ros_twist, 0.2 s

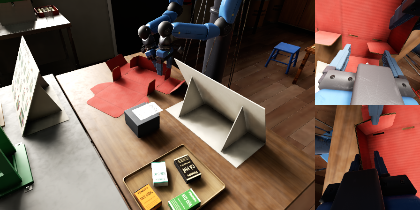R 382 -5 44, -17 48 -86, 94 34 0, 34. L 427 90 89, 0 0 -100, -94 -33 0, 83. Base. Camera 1075 910 676, -46 -63 -63, -81 59 0

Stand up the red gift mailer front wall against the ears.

right_twist: {linear: {x: 0.000, y: 0.002, z: -0.002}, angular: {x: -0.03, y: 0.03, z: 0.01}}
right_gripper: {position: 0.000}
left_twist: {linear: {x: 0.000, y: 0.000, z: 0.000}, angular: {x: 0.00, y: 0.00, z: 0.00}}
left_gripper: {position: 0.083}
cmd_vel: {linear: {x: 0.000, y: 0.000}, angular: {z: 0.00}}
